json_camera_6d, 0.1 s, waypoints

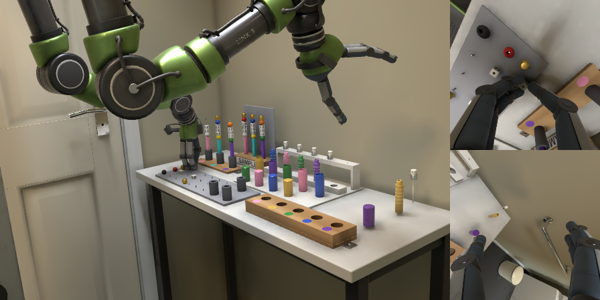R 274 -125 924, 81 45 38, 55 -80 -24, 126, tips 0 -75 146, 12 74 147, -12 74 147. L -102 47 1490, 7 97 24, 35 -25 90, 5, tips 0 13 146, 12 -10 147, -12 -8 147. Base. Camera 416, -7 -97 -24
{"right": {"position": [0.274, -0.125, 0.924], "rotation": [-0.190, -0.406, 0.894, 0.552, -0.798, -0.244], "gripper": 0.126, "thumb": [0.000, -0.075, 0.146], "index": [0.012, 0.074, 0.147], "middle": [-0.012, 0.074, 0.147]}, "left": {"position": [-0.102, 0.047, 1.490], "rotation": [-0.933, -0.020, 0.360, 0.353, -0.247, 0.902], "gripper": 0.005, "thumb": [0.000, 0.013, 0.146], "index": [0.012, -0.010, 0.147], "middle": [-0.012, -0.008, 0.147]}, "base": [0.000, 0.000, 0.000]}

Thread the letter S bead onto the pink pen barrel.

{"right": {"position": [0.274, -0.125, 0.924], "rotation": [-0.190, -0.406, 0.894, 0.551, -0.797, -0.245], "gripper": 0.126, "thumb": [0.000, -0.075, 0.146], "index": [0.012, 0.074, 0.147], "middle": [-0.012, 0.074, 0.147]}, "left": {"position": [-0.104, 0.047, 1.489], "rotation": [-0.933, -0.021, 0.359, 0.353, -0.244, 0.903], "gripper": 0.000, "thumb": [0.000, 0.006, 0.144], "index": [0.012, -0.005, 0.146], "middle": [-0.012, -0.006, 0.146]}, "base": [0.000, 0.000, 0.000]}
